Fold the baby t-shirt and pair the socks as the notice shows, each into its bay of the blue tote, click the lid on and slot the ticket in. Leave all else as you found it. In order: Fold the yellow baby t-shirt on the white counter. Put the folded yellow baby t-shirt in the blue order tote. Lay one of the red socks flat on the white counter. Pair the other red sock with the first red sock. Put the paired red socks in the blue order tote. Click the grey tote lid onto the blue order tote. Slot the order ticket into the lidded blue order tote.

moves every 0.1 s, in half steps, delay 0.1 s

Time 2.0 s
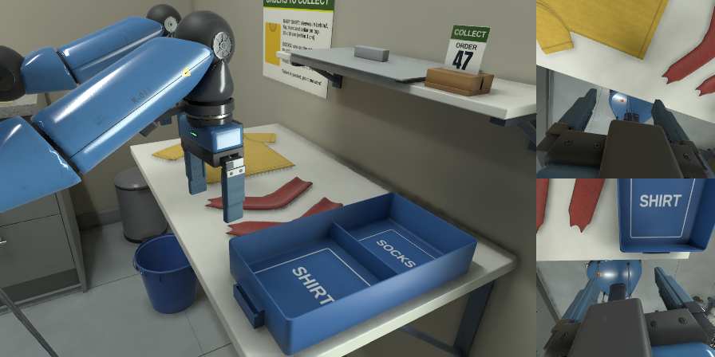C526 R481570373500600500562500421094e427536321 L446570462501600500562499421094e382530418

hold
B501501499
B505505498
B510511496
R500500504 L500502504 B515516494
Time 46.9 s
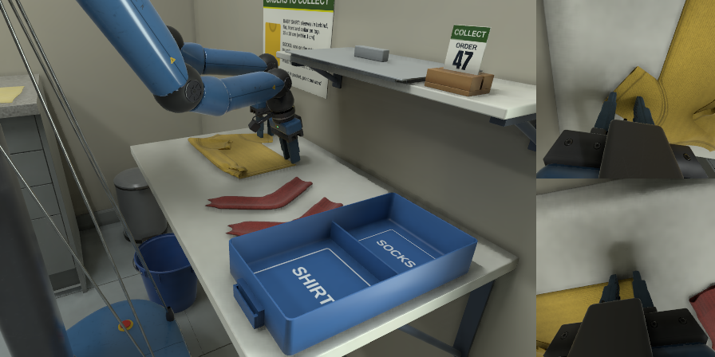C526 R520605501522597513551500414025e457538431 L500606554500600501414500449031e431527517

R498500498500500500497
R500500498500500500509
hold
hold
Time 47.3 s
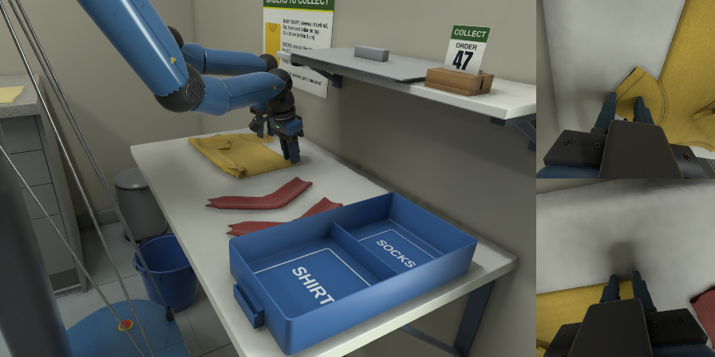C526 R520605501521597513551500414022e458537431 L500606554500600501414501449031e431527517

hold
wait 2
L500500500
R500502500 L500502500
R500504500 L500502500
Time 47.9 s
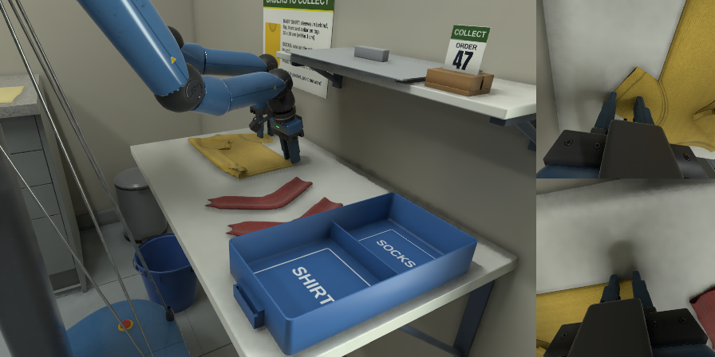C526 R520605501521597513551500414024e458537431 L500606554500600501414501449031e431527517

R500504500 L500504500
R500502500
R500502500 L498502500
hold
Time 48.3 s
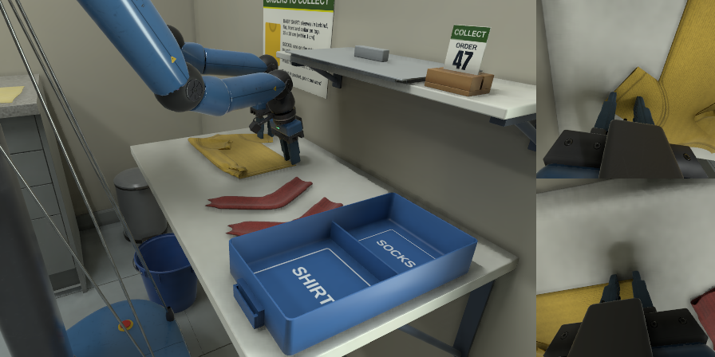C526 R520606501521597513551500414024e458537432 L500606554500600501414501449031e432527517

L500504500
R500504502
hold
L500504500500498500496
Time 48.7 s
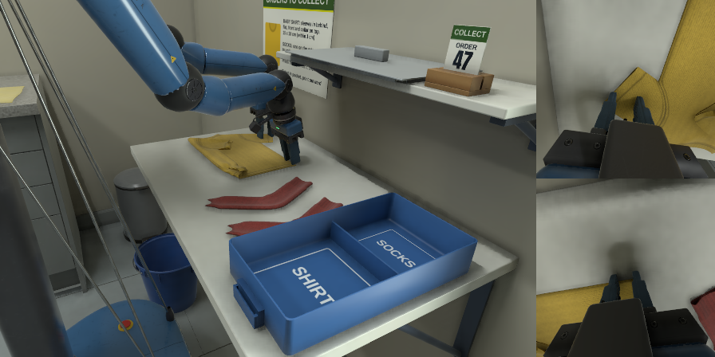C526 R520606501521597513551500414024e458537432 L500606554501600501414501449031e432527518

R502504500
hold
L500506500
hold
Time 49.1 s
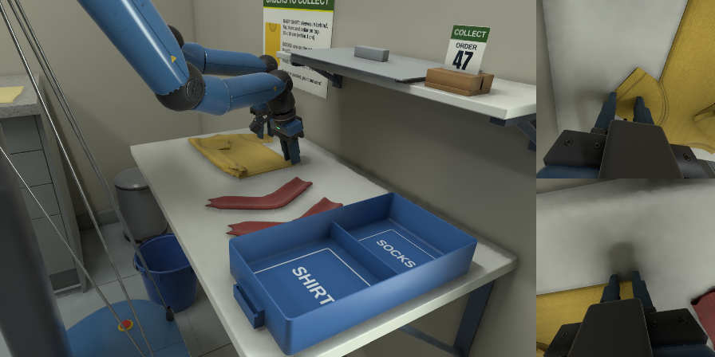C526 R520606501521597513551500414024e458537432 L500606554501600501414501449031e432527518

R500506500
R500506500500500500497 L498504500500500500496
L496504498
R500506502500500500493 L496506498500500500496
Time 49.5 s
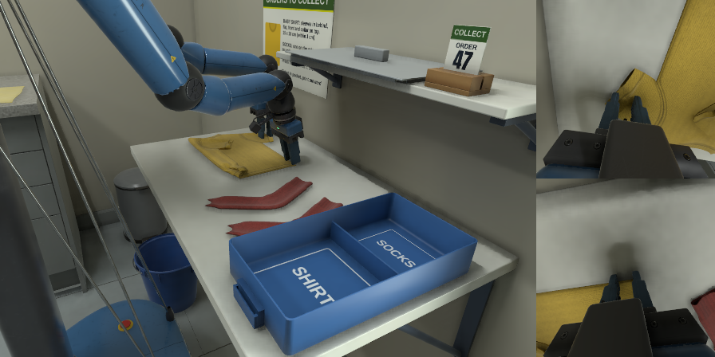C526 R520606501521597513551500414024e458537432 L500606554501600501414501449023e431527517

L496506496
R498504502500500500497 L496506496498500502496
R496504504 L496506496
R496506504500500502496 L496506496500500502496
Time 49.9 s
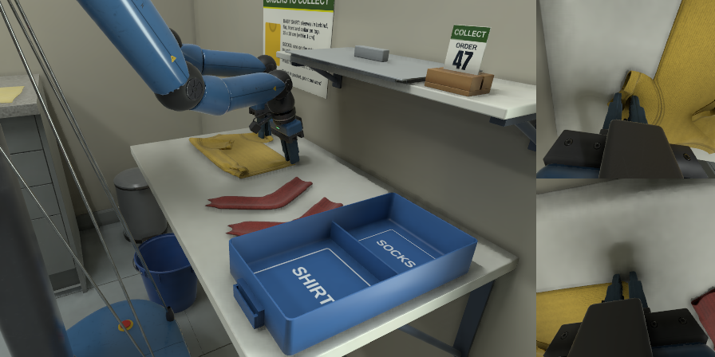C526 R520606501521597513551500414014e458537432 L499606554501600501414501449016e430528517

R498506504 L494506497
R498506504500500500497 L494506497500500500497
R496506504 L494508497
R496506504500500500497 L494508499498500500497
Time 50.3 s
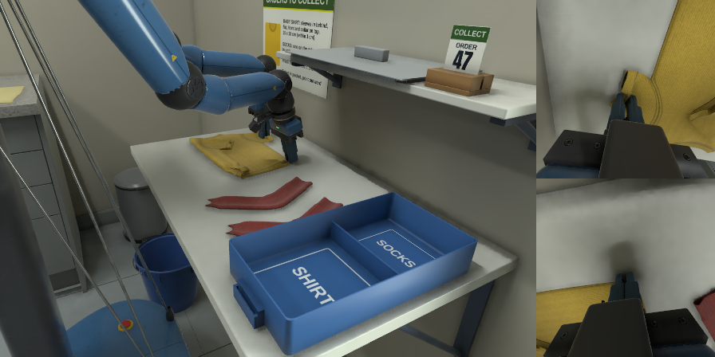C526 R520606502521597513551500414006e458537433 L498606553501600501414501449009e429529516

R498504504 L494506497
R498506504 L494508497
R498506504 L496508496500500502500
hold
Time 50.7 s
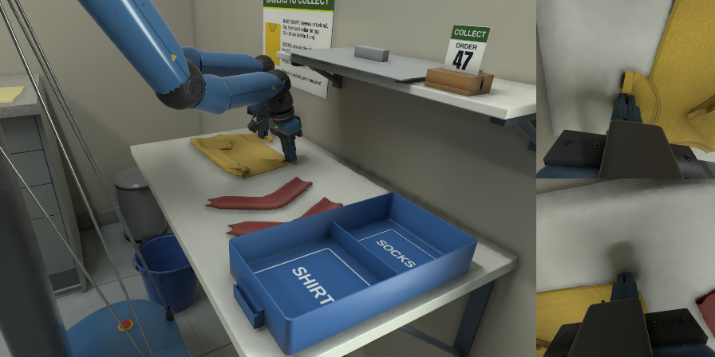C526 R519606503521597513551500414002e458536433 L498606553501600501414501449004e428530516

L496506498
hold
hold
L498508498
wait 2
R498502498 L492504497500500500500
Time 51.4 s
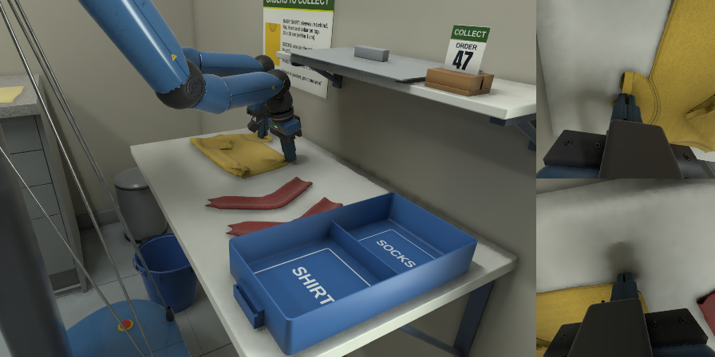C526 R519606503521597513551500414002e458536433 L497606552501600501414501449004e428530516

R496500498502500498500 L487498493
R494496497503500494500 L485492492502500498500
R491494495503500494500 L485488492502500496500
R491492493503500494500 L485484490502500496500
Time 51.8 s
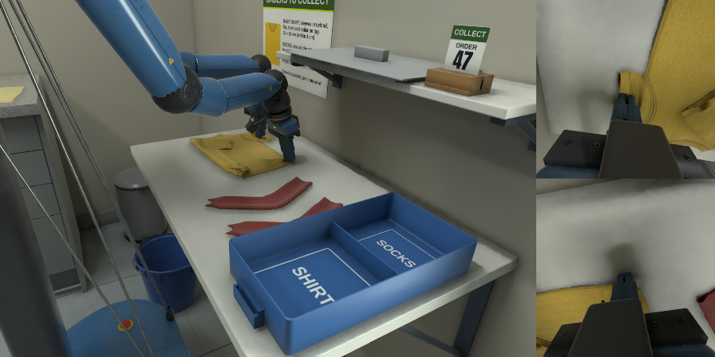C526 R518605502524596514551500414001e456538431 L495605551502600502414503449004e424534514

R491490495503500494500 L483482490502500496500
R491490495505500491500 L481484488504500496500
R491490495505500491500 L481484488504500496500
R489490493507500489500 L481482488503500494500
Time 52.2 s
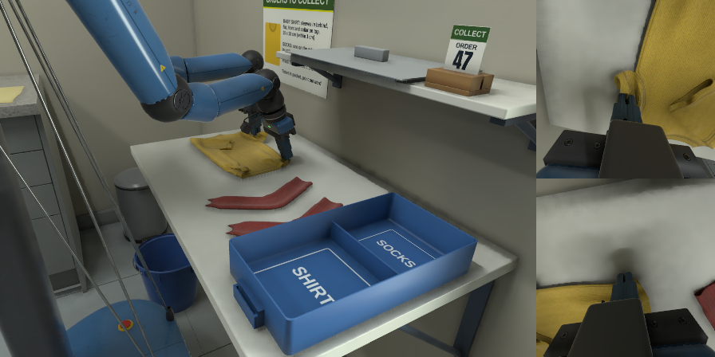C526 R516603501529594517551500414001e452541427 L491602549506600504414507449004e418539510

R489488493509500487500 L479480488505500491500
R487488491509500487500 L476482487505500491500
R487488491509500487500 L476482485505500491500
R487490491508500485500 L476484485507500489500
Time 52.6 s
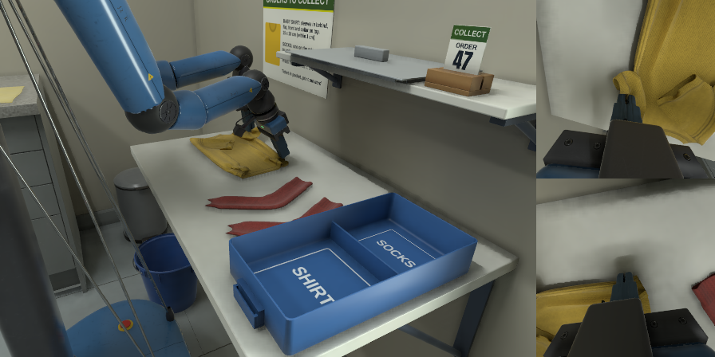C526 R514600500538590523551500414002e447545421 L486597546512599507415514449004e410544506

R487490491508500483500 L474488485509500489500
R487492491510500483500 L474492485509502487500
R487494491510500485500 L476494485507502487500
L485498490503500492500
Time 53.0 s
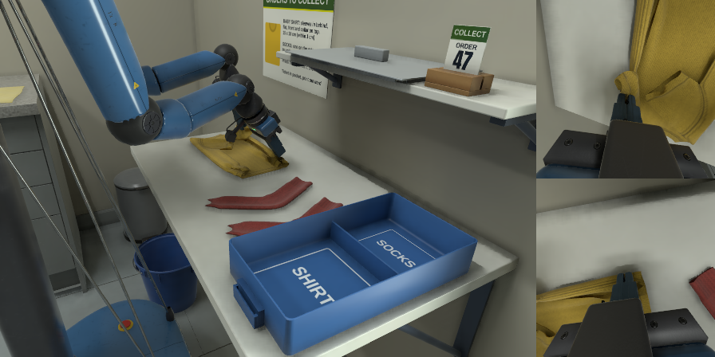C526 R511599498548583529551500414002e440548414 L481595543521597513416525451004e399548500

R498498498 L496500496
hold
R500502502500500500500
hold
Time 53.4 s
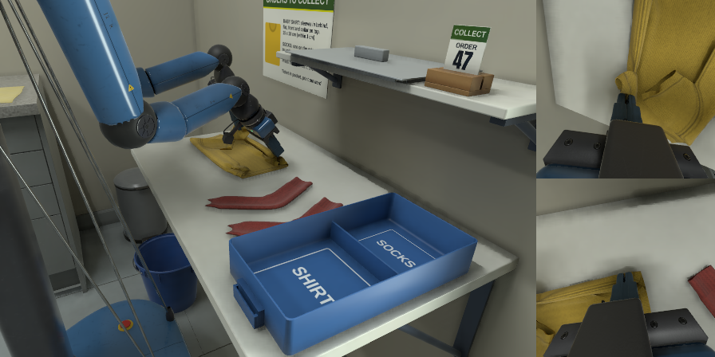C526 R510598497550581530551500414001e438549412 L480595542524596514417527451004e395549498

hold
hold
hold
hold
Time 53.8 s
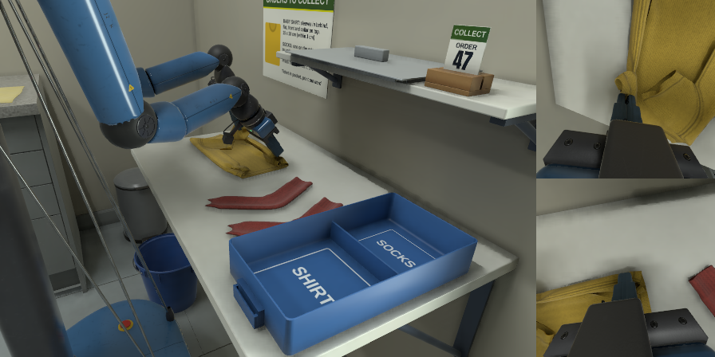C526 R510598497550581530551500414000e438549412 L479595542524596514417527451004e395549498

hold
hold
hold
hold
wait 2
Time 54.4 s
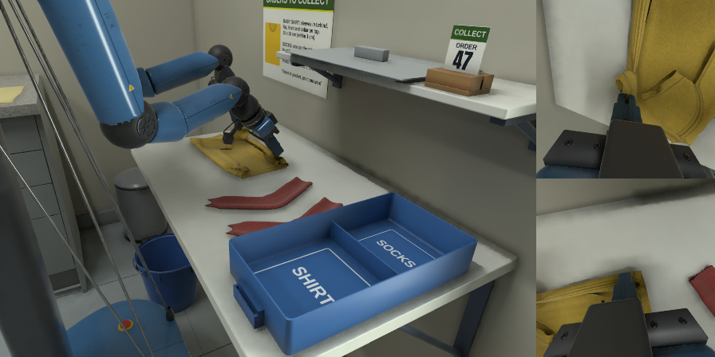C526 R510598497550581530551500414000e438549412 L480595542524596514417527451004e395549498

hold
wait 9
R496498496503500494500 L491500495506500495500
R491498493507500487500 L483500488509500491500
R489500491508500485500 L478502486509500489500
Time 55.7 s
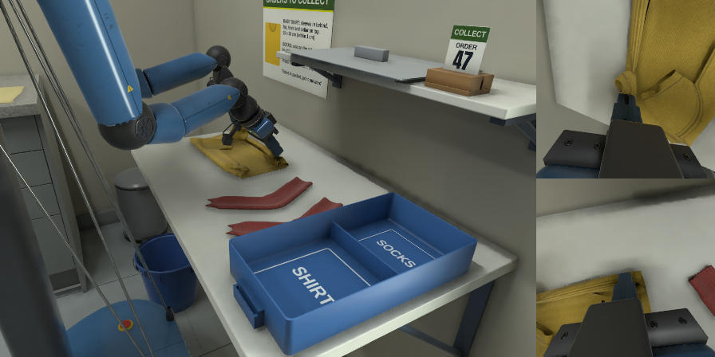C526 R510598497553579531551500414000e438549411 L478595541526595516418530452004e394550497

R491500493509500487500 L480508486507500489500
R491502495507500489500 L483512488505500489500
R492504497507500489500 L483512490505500489500
R493506495505500491500 L485512494505500491500
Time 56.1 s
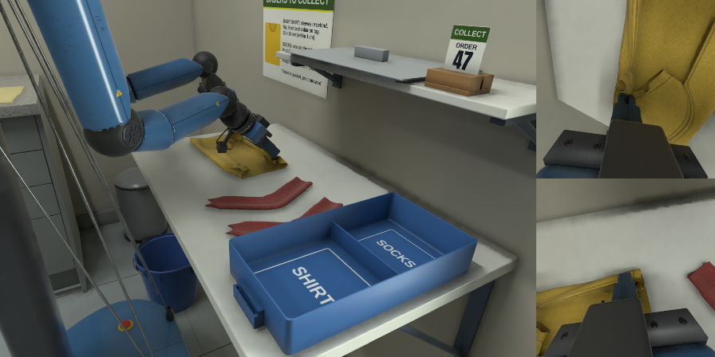C526 R507599496560572535551500414000e434551406 L474597538534592520421539453004e384551492

R495504494503500494500 L485512492505500493500
R494504497504500496500 L485510492505500493500
R494504497504500496500 L487510491503500494500
R496504496503500494500 L489510493503500494500
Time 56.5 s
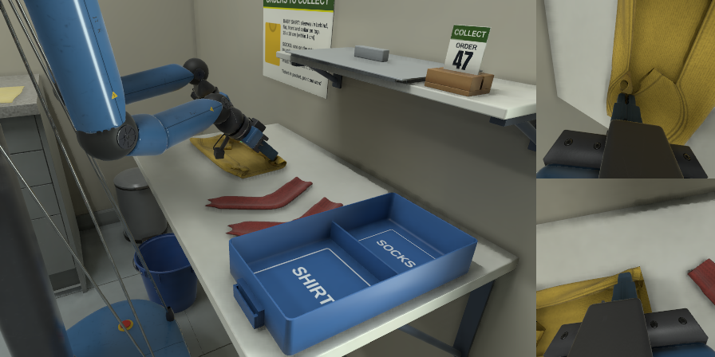C526 R506600495563568537551500414000e432551403 L471599537538589524423545455004e377552489

R498504496503500494500 L489510495503500494500
R498506498504500496500 L491510495504500496500
R498504498 L493508495502500496500
R498502498 L496504496
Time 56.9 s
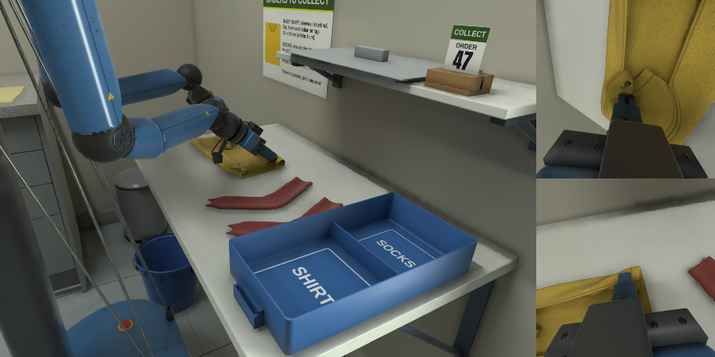C526 R505601494566564539551500414000e431551401 L469601536542587526425549456004e372552487

R498500498500500498500
R500500500
hold
hold
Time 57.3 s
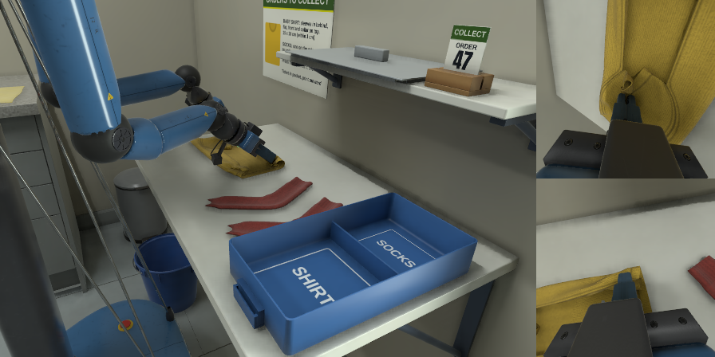C526 R505601494566564539551499414000e431551401 L468602535543587526425550456004e371552486

L500500500
hold
R498498498 L498500498
R496498496 L496500496
R494500497 L491500495
R494500497 L491500495502500500500
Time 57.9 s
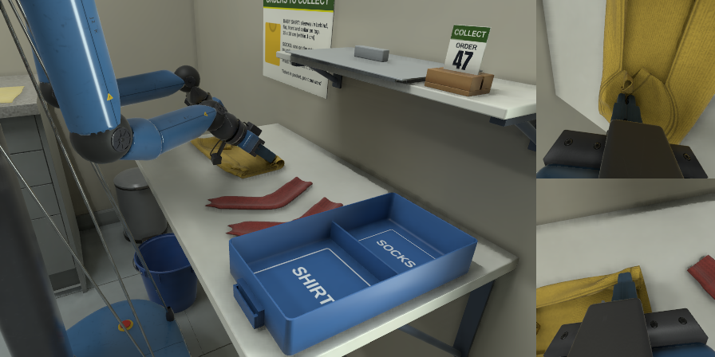C526 R505601494566564539551500414000e430551400 L468602535543587526425550456004e371552486

R494498497 L491500495
R494498497 L491500495
R494500497 L491500495
R496500496 L494500497
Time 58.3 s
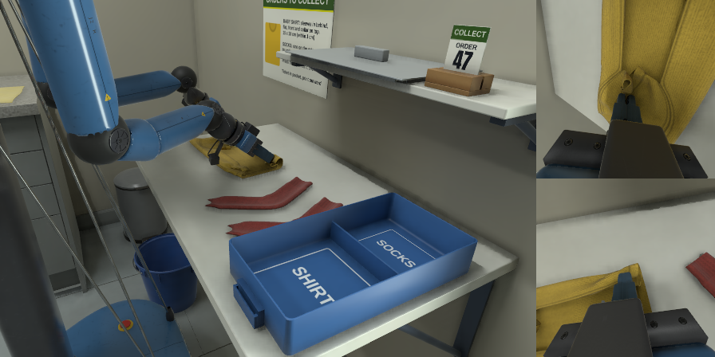C526 R503601493566564539551500414000e430552399 L466602534543587526425550456004e369551485

L498500498
hold
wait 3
R500500500500500500507
R500500498500500500510 L502498502500500500507
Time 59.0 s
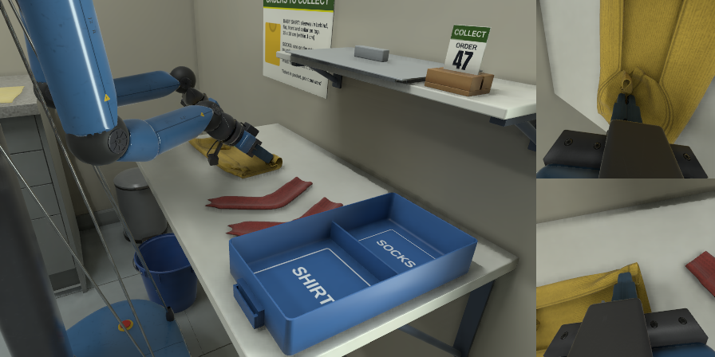C526 R503601493566564539551500414000e429552399 L465602534543587526425550456004e368551484

hold
R500498500500500500514 L502496500500500500512
R500498500 L500496500
R500498500500500500508 L500494500
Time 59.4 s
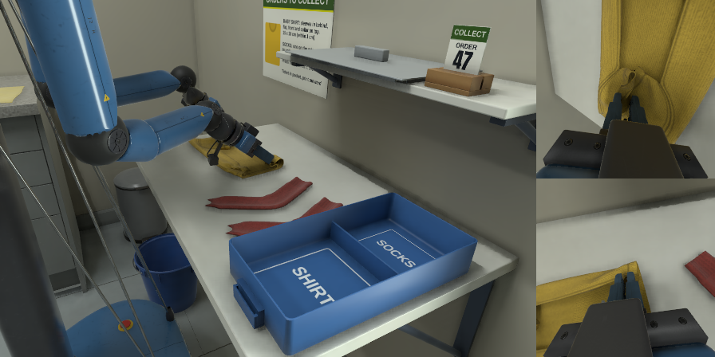C526 R503601493566564539551500414014e429552399 L466601534543587526425550456016e368551485

R498496498497500506500 L498492500498500502500
R496492496493500511500 L498490498495500507500
R494488497491500513500 L498486498495500509500
R491484495492500515503 L496484496495500509503
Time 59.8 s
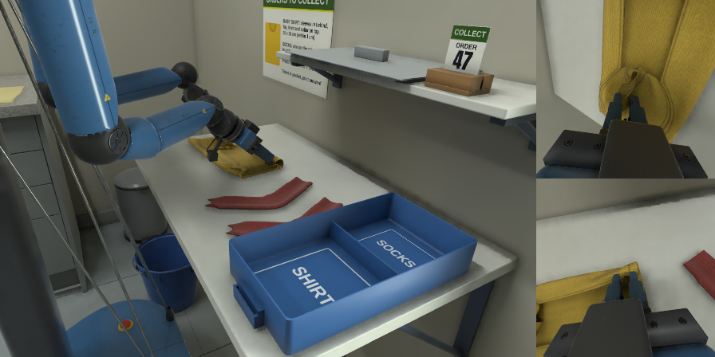C526 R502600492563569537551499414015e430552399 L466600534540588524424547455016e369552485

R489480495492500515500 L494482497495500507500
R487478495492500515500 L494480497495500507504
R489480495491500513500 L496484496495500509500
R491484495492500515500 L498486498495500509503
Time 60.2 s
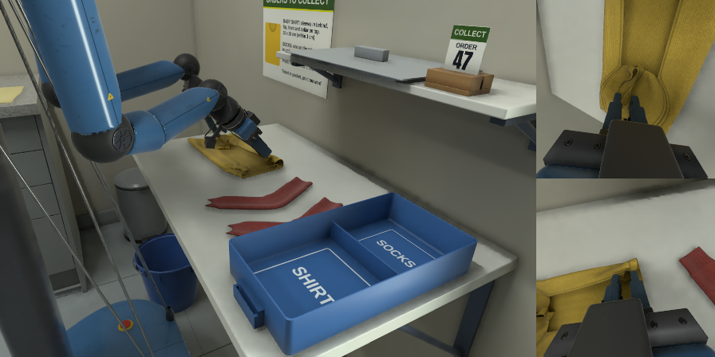C526 R500595491555577532551500414018e431551401 L464596533535591521421541454019e372552486

R494488497490500517500 L500490500493500511500
R494490501488500517503 L500492502493500511496
R496492502488500519500 L502492502493500513500
R496492500488500519500 L504492502491500513500
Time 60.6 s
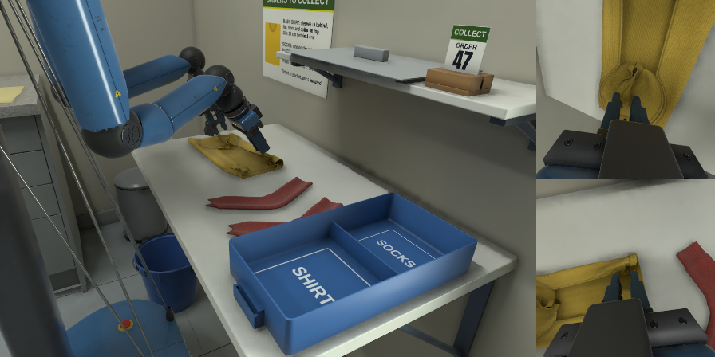C526 R498593491544586526551500414018e433551405 L464594533528595517418532452016e376552488

R496492500488500519500 L504494502491500513500
R496492500488500519500 L504494504493500513496
R496492500488500519500 L506492503493500511500
R496494502488500519500 L506494503491498513500
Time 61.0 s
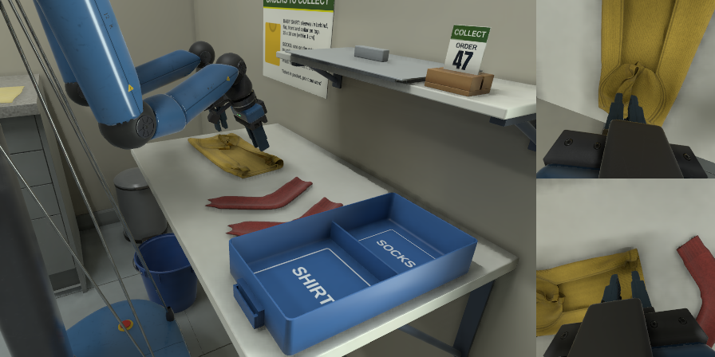C526 R497591491531593518551500414021e438549412 L465592533518598511416522451012e384551492

R496494504488500519500 L509494505491498513500
R496494504488500517503 L511494505493500513497
R496496502488500517500 L511496505493500513500
R496496502488500519500 L511496507493500511500
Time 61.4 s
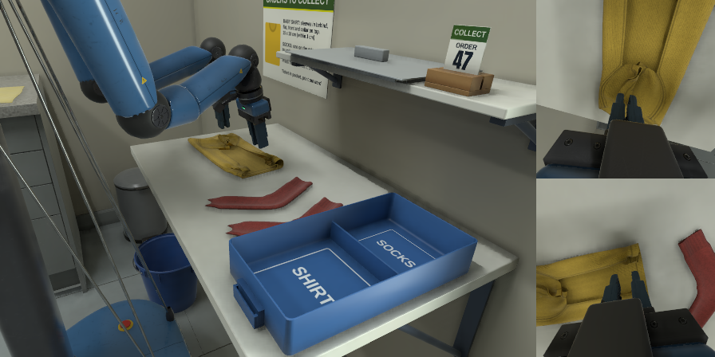C526 R497590492517598510551500414021e443547419 L467591534509599506415510449008e391550496

R496496504488500519500 L513496507491500511500
R496496504490500517500 L513498507493500511500
R498498502493502511500 L509498505497500506500
L502498502498500502503
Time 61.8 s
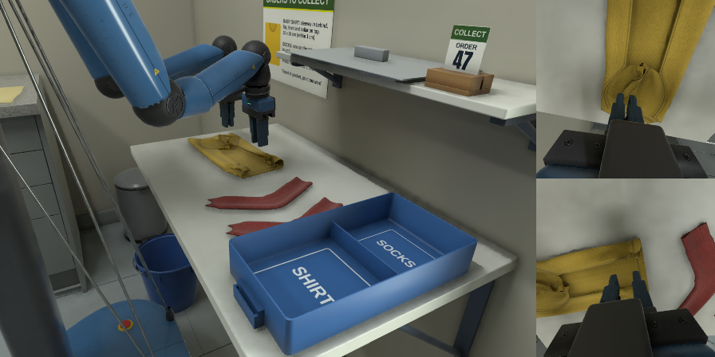C526 R496589492504600502551500414024e449543425 L470591536501600501414501449008e399548500

L498500498500500500503
L498500498500500500503
L500498498500500500503
hold
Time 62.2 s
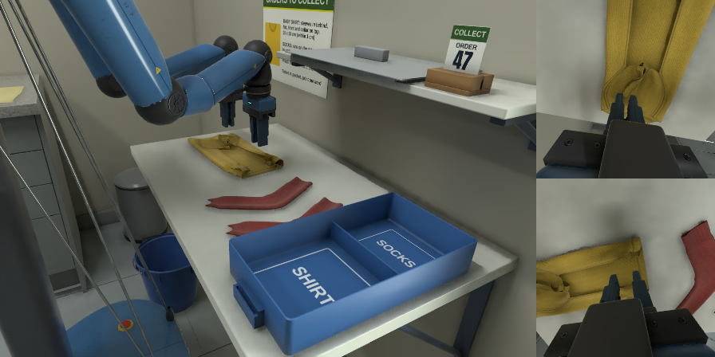C526 R496589492503600501551500414024e450542426 L470591536500600500414500449011e400548500

L500500500500500500497
hold
hold
hold
R491504507500500500509 L498502500500500500506
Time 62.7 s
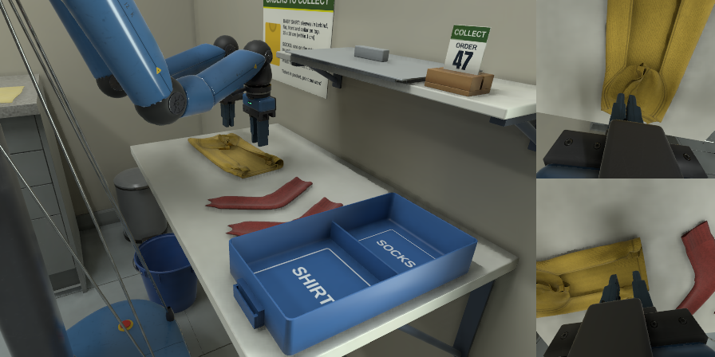C526 R496589492503600501551500414024e449542426 L470591536500600500414500449006e400548500

R483510514500500502522 L498504500500500500516
R480512518 L498506498
R480514518500498502537 L496508498500500500527
R478516519 L496508498
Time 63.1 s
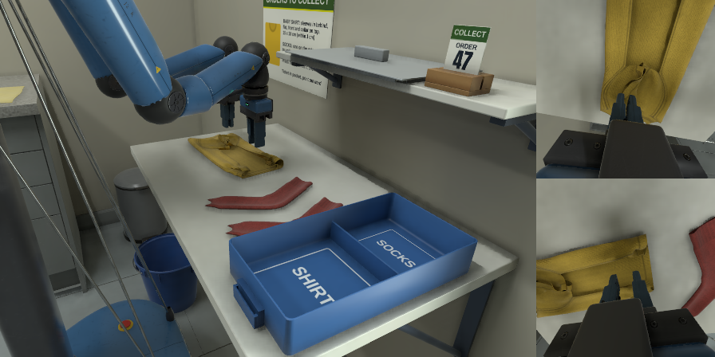C526 R493591495502600501551500414030e449542427 L470592536500600500414500449013e400548500

R478516519498500502534 L496510498500502500517
R480516516498500502500 L498510496
R483518514500500502507 L498512498
R487520512500500502500 L498514498
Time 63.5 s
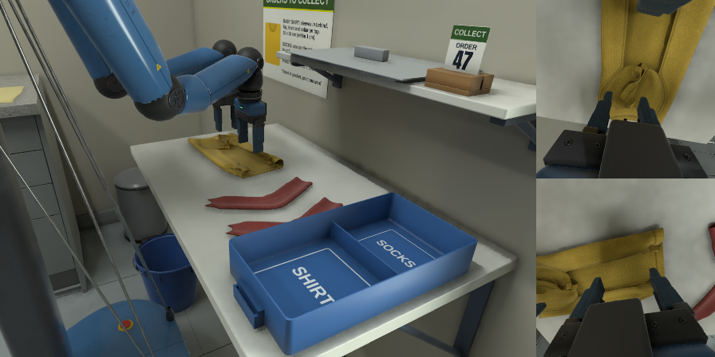C526 R489595499501600500551500414078e448541430 L469594535500600500414500450044e399548500

R491518509 L498514498
R491518507 L498514498
R493518507 L498516500
R493518505 L498516500
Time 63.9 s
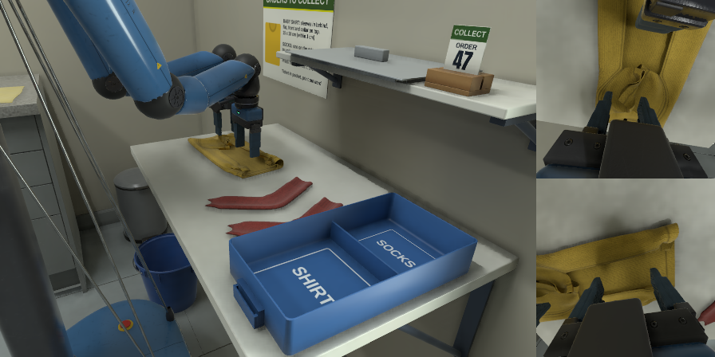C526 R486599501500600500551500414080e448541431 L469597535500600500414500449044e398549499

R494516505 L500516500
R496516502 L500516498
R496514502 L500516498
R498514500 L498514500
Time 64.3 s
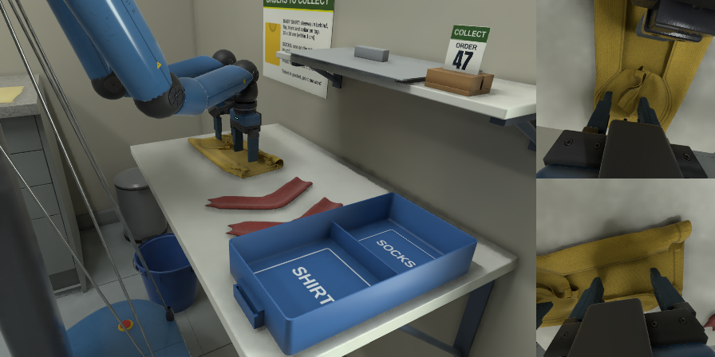C526 R485603502500600500551500414080e447541432 L468601535500600500414500449044e397549499

R500510500 L500512500
R500506500
hold
hold
